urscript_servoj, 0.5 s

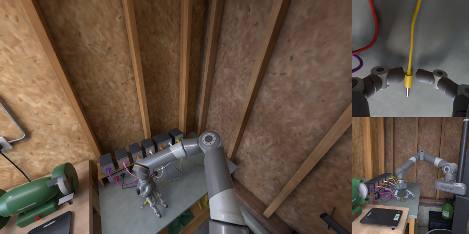R joints 16 68 67 111 -89 75 -164, 442 278 13, -12 -2 -99, -67 -74 10, 16, tips 0 -21 158, 30 122 159, 0 18 160, -30 125 156. Torso joints 752. Base. Camera 30 147 847, 86 -9 -49, -11 -99 0
servoj([0.2734, 1.1919, 1.1637, 1.9425, -1.5602, 1.3040, -2.8693])
rq_move(228)
set_thumb([0.000, -0.021, 0.158])
set_index([0.030, 0.122, 0.159])
set_middle([0.000, 0.018, 0.160])
set_ring([-0.030, 0.125, 0.156])
set_torso([0.752])
set_base([0.000, 0.000, 0.0000])

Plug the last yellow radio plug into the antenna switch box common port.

servoj([0.2684, 1.2033, 1.1481, 1.9422, -1.5721, 1.2867, -2.8541])
rq_move(250)
set_thumb([0.000, -0.015, 0.158])
set_index([0.030, 0.124, 0.157])
set_middle([0.000, 0.010, 0.160])
set_ring([-0.030, 0.125, 0.157])
set_base([0.000, 0.000, 0.0004])
